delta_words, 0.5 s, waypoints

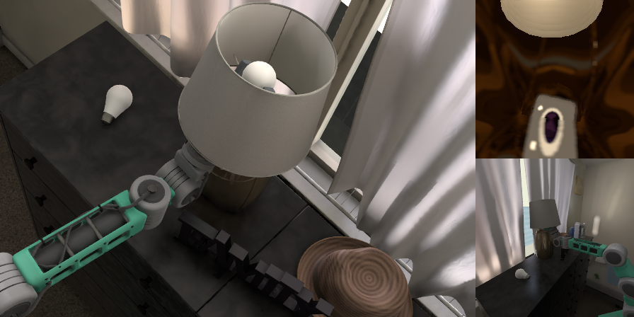R 168 874 641, 43 -82 38, -50 13 85, 58. Camera 1271, 14 87 48, 99 -16 0

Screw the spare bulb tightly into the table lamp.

R right 2 down 1 ccw 9 open 8
